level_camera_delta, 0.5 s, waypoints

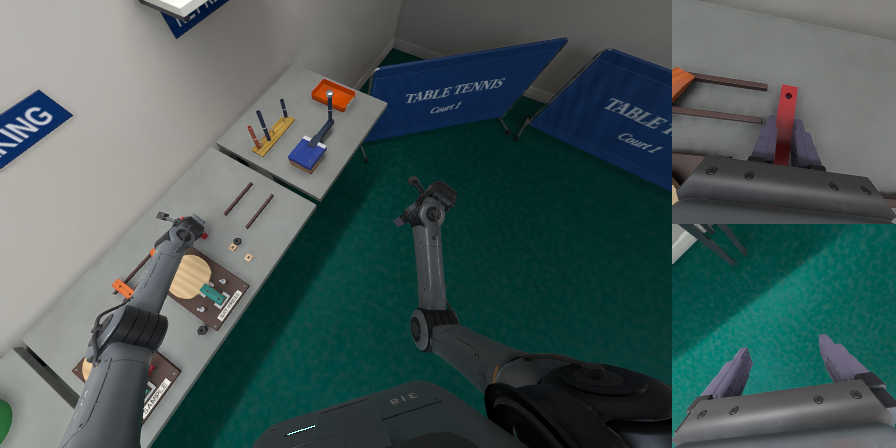R 269 769 334, -13 98 14, 81 2 58, 94. L -582 842 317, -53 78 35, 55 0 84, 23. Base. Camera 864, 0 93 36, 100 0 0

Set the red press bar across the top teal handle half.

R500500500 L552443411500562500477 B500500500
